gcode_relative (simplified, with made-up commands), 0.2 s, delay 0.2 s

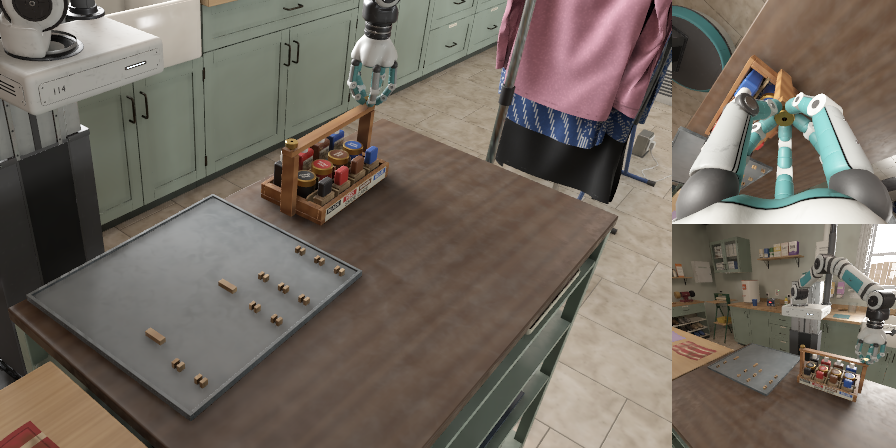R 507 527 1059, 0 -1 -100, 97 -24 0, 19, tips 0 -18 146, 17 -6 146, 11 14 146, -9 15 146, -16 -4 146. Base. Camera 1215 -725 1683, -43 70 -57, 82 57 9

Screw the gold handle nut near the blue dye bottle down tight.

G91 G1 X-0.5 Y-0.5 Z-0.5 A0.0 B-0.5 C-15.9 S3.8
M100 (index) 1.2 2.9 0.8
M100 (middle) -2.1 1.5 -0.5
M100 (ring) -2.5 -1.6 -1.1
M100 (little) 1.4 -4.2 0.3
